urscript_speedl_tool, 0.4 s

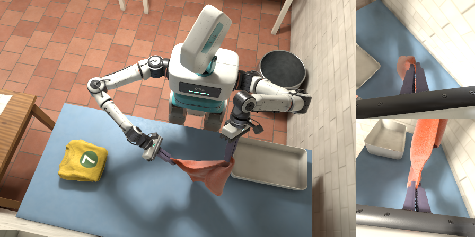R -14 1314 340, 71 60 -36, -31 -19 -93, 3. L 206 1008 279, -10 84 -53, -71 -43 -56, 4. Base. Camera 1536, 1 91 41, 100 -1 0

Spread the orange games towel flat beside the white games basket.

speedl(in_tool([-0.023, 0.057, -0.103, -0.16, -0.28, -0.12]), a=5) # right
rq_move(255) # right
speedl(in_tool([0.004, -0.006, 0.048, 0.01, -0.01, -0.46]), a=5) # left
rq_move(243) # left
set_base([0.000, 0.000, 0.000])
